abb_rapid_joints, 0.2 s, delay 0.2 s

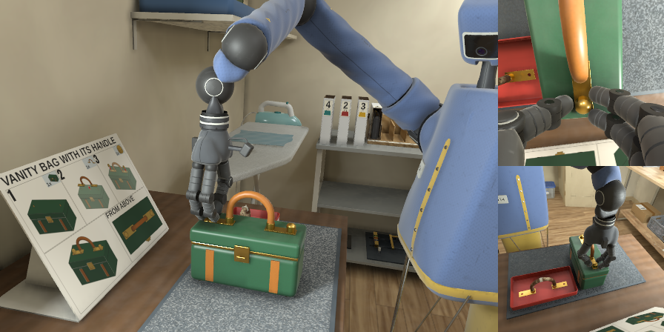R joints 128 -2 -111 94 -64 36 115, 661 232 162, 0 0 -100, 29 96 0, 18, tips 0 -21 176, 15 19 177, -15 20 179. Torso joints 489. Camera 497 1051 496, 10 -96 -27, -99 -12 5
MoveAbsJ [128.3,-2.4,-110.7,94.5,-64.3,36.4,115.4], vmax, fine, tool0;
g_MoveTo 17.8;
Set_thumb [0.0,-20.9,176.4];
Set_index [15.2,18.7,177.4];
Set_middle [-15.2,20.1,178.6];
Set_torso [488.6];

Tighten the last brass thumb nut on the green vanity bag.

MoveAbsJ [131.9,-3.8,-115.6,94.9,-57.2,39.2,80.6], vmax, fine, tool0;
g_MoveTo 8.6;
Set_thumb [0.0,-15.9,176.4];
Set_index [15.2,15.2,178.4];
Set_middle [-15.2,14.1,177.6];
